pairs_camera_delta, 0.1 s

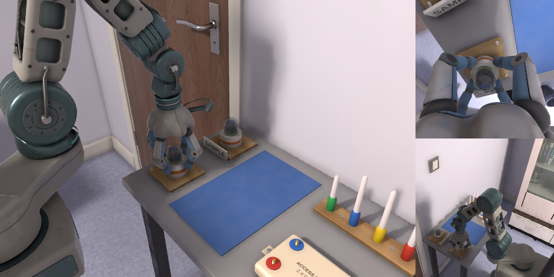R -83 53 903, 4 83 56, -46 52 -72, 53, tips 0 -36 157, 36 0 157, 0 36 157, -36 0 157. Camera 591, -4 -82 -56

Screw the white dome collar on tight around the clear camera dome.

position x=+0 y=-1 z=+0 rotation rx=+0.4 ry=+7.0 rz=+4.5 grip=-13 thumb thumb_x=+0 thumb_y=+1 thumb_z=+0 index index_x=-2 index_y=+0 index_z=+0 middle middle_x=+0 middle_y=-2 middle_z=+0 ring ring_x=+2 ring_y=+0 ring_z=+0
